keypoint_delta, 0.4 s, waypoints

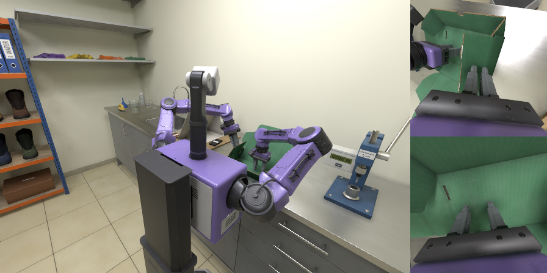R 317 564 899, 1 100 0, -73 0 68, 39. L 196 460 1009, 32 89 -31, -65 45 61, 11. Base. Camera 579, 1 37 93, 100 -2 0

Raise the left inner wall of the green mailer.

R500504501504500496497500502 L499499502496502504502499498
